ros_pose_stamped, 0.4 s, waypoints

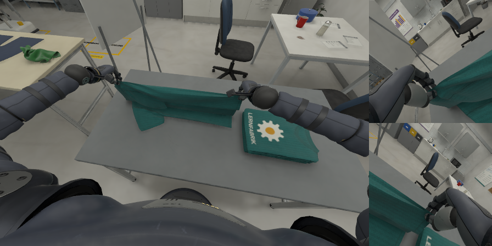R 606 -188 1006, 28 -1 -96, 96 -2 28, 1, tips 16 43 123, 20 59 126, 4 57 125, -12 51 122, -27 53 109. L 620 438 1006, 27 0 -96, -96 2 -27, 1, tips 18 -42 123, 24 -58 125, 5 -59 127, -13 -51 122, -27 -52 109. Base. Head 8 57. Camera 119 10 1481, 53 8 -84, 15 -99 0
right_pose: {position: {x: 0.6058, y: -0.1875, z: 1.0056}, orientation: {x: 0.707, y: 0.693, z: 0.097, w: 0.099}}
right_gripper: {position: 0.0008}
right_thumb: {thumb_x: 0.0158, thumb_y: 0.0426, thumb_z: 0.1227}
right_index: {index_x: 0.0202, index_y: 0.0595, index_z: 0.1260}
right_middle: {middle_x: 0.0039, middle_y: 0.0573, middle_z: 0.1255}
right_ring: {ring_x: -0.0124, ring_y: 0.0513, ring_z: 0.1222}
right_little: {little_x: -0.0275, little_y: 0.0531, little_z: 0.1091}
left_pose: {position: {x: 0.6205, y: 0.4377, z: 1.0055}, orientation: {x: -0.693, y: 0.708, z: -0.097, w: 0.098}}
left_gripper: {position: 0.0009}
left_thumb: {thumb_x: 0.0176, thumb_y: -0.0424, thumb_z: 0.1232}
left_index: {index_x: 0.0240, index_y: -0.0580, index_z: 0.1255}
left_middle: {middle_x: 0.0046, middle_y: -0.0586, middle_z: 0.1266}
left_ring: {ring_x: -0.0129, ring_y: -0.0507, ring_z: 0.1221}
left_little: {little_x: -0.0272, little_y: -0.0524, little_z: 0.1094}
base: {forward: 0.0000, left: 0.0000, turn_left: 0.000}
head: {pan: 0.148, tilt: 1.001}

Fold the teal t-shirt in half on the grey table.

right_pose: {position: {x: 0.6293, y: -0.1873, z: 1.0353}, orientation: {x: 0.707, y: 0.694, z: 0.096, w: 0.097}}
right_gripper: {position: 0.0000}
right_thumb: {thumb_x: 0.0192, thumb_y: 0.0692, thumb_z: 0.1089}
right_index: {index_x: 0.0197, index_y: 0.0392, index_z: 0.1176}
right_middle: {middle_x: 0.0041, middle_y: 0.0481, middle_z: 0.1210}
right_ring: {ring_x: -0.0124, ring_y: 0.0517, ring_z: 0.1220}
right_little: {little_x: -0.0274, little_y: 0.0531, little_z: 0.1091}
left_pose: {position: {x: 0.6443, y: 0.4375, z: 1.0354}, orientation: {x: -0.693, y: 0.708, z: -0.097, w: 0.096}}
left_gripper: {position: 0.0000}
left_thumb: {thumb_x: 0.0188, thumb_y: -0.0694, thumb_z: 0.1097}
left_index: {index_x: 0.0199, index_y: -0.0402, index_z: 0.1178}
left_middle: {middle_x: 0.0048, middle_y: -0.0467, middle_z: 0.1212}
left_ring: {ring_x: -0.0128, ring_y: -0.0505, ring_z: 0.1221}
left_little: {little_x: -0.0271, little_y: -0.0524, little_z: 0.1094}
base: {forward: 0.0003, left: 0.0000, turn_left: 0.000}
head: {pan: 0.133, tilt: 1.002}
